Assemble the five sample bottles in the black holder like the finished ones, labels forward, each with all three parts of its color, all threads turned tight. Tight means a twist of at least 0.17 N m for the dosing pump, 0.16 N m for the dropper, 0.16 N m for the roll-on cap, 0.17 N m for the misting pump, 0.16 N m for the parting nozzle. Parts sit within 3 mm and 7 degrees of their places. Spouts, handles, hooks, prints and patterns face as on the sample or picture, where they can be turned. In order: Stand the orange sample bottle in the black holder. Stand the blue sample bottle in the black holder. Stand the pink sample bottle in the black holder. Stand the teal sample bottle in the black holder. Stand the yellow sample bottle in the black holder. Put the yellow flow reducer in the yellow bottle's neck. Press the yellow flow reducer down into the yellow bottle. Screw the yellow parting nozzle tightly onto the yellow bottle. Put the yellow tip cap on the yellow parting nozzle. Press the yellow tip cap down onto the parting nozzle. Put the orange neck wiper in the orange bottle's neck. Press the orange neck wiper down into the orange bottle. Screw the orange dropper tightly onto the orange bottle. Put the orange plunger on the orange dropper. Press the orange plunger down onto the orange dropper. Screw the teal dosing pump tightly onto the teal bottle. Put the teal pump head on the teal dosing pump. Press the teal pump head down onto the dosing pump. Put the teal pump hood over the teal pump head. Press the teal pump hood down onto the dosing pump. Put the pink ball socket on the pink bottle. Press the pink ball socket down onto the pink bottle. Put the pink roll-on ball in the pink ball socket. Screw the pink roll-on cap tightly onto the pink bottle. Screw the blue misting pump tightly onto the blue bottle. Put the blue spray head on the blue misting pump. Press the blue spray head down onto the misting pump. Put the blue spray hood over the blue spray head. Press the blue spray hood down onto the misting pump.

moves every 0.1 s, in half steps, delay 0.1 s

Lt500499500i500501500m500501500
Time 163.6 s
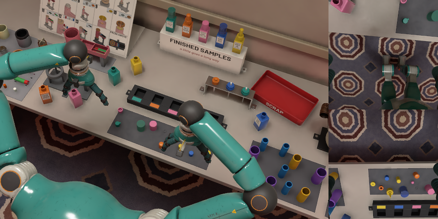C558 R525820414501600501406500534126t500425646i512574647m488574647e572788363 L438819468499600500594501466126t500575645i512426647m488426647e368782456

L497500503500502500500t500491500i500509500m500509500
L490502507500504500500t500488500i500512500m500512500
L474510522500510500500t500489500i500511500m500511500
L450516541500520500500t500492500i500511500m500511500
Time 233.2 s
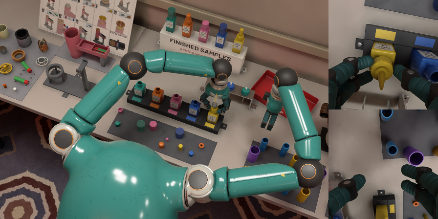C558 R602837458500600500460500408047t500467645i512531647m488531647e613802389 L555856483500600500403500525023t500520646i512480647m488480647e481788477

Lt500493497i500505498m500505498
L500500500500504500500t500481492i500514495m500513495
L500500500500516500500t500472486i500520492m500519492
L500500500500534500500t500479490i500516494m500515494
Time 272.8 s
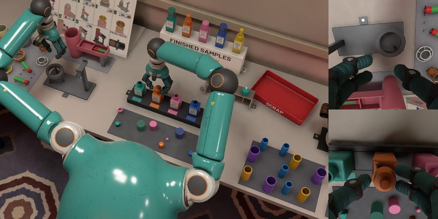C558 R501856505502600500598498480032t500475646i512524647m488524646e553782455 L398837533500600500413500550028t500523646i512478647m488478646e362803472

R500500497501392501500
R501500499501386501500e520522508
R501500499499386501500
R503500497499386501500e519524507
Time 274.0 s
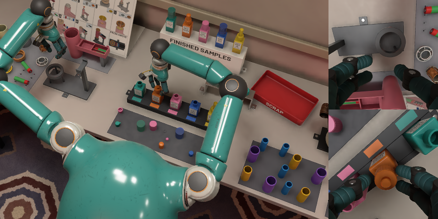C558 R503856505499600501432499574032t500475646i512524647m488524646e563797460 L398837533500600500413500550028t500523646i512478647m488478646e362803472

R501500501500384500500
R500498503500384500500e499520507
R499500501501384501500
R499500501501386501500e502516504
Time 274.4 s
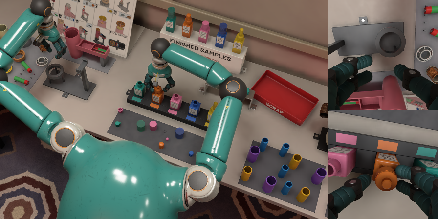C558 R503855505499600499401499485032t500475646i512524647m488524646e563801461 L398837533500600500413500550028t500523646i512478647m488478646e362803472

R499500501501386501500
R499500501501384501500e500512503
R499502501501384501500
R500500500503386500500
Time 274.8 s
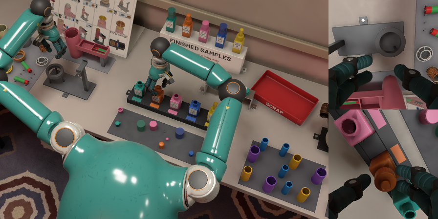C558 R503856505500600499447499415032t500475646i512524647m488524646e563805463 L398837533499600500413500550028t500523646i512478647m488478646e362803472

R499500499501386501500e500510503
R499500499501384501500
R497500500501386501500
R500502500501392501500t500503500i500497500m500497500e500512503
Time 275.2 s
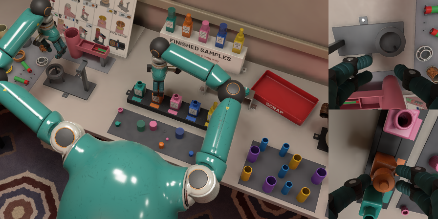C558 R502856505500600499528499404032t500475646i512524647m488524646e563808463 L398837533499600500413500550028t500523646i512478647m488478646e362803472

R500500500501418501500t500505500i500495500m500496500
R499498499501450501500t500505500i500495500m500496500
R499500499500476500500t500505500i500495500m500496500
R500500500500492500500t500501500i500495500m500501500
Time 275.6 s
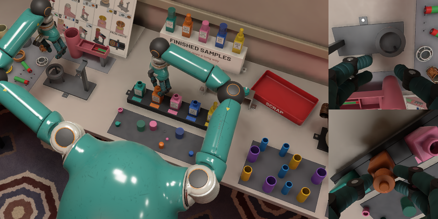C558 R502855505500600500566500425024t500479646i512519647m488521646e563809464 L398837533500600500413500550028t500523646i512478647m488478646e362803472

Rt500499500i500495500m500501500
Ri500495500
Ri500494500
Rt500502500i500499500
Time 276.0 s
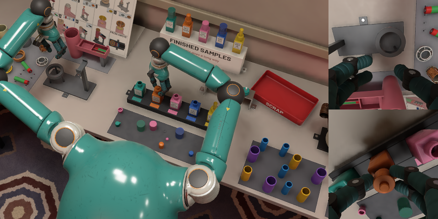C558 R502855505500600500566500425023t500478646i512515647m488522647e563809464 L398837533500600500413500550028t500523646i512478647m488478646e362803472

Rt500510496i500495497m500494498
R500500500500510500500t500515495i500492496m500491497
R500500500500524500500t500512496
R501500499499552499500t500511496i500492497m500491497e504492496
